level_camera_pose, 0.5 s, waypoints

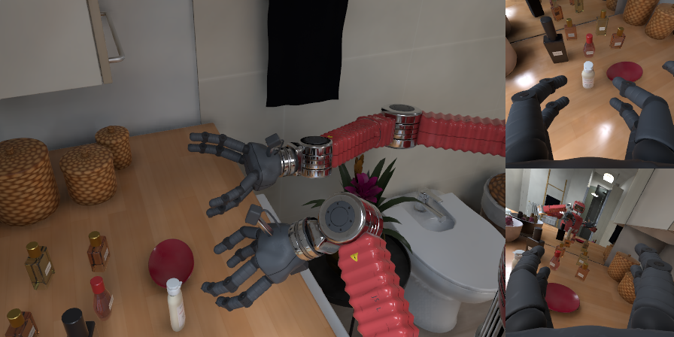R -89 538 738, -93 -7 -35, -30 -40 87, 126, tips 18 -74 147, 18 74 147, -18 74 147, -18 -74 147. L -48 593 538, -79 60 13, 16 0 99, 65, tips 18 41 147, 18 -41 147, -18 -41 147, -18 41 147. Camera 1612, 0 58 81, 100 0 0
R478634434407493465470460587126t500500500i500500500m500500500r500500500 L488648384421560513516500599065t500500500i500500500m500500500r500500500

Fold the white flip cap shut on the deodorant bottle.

done
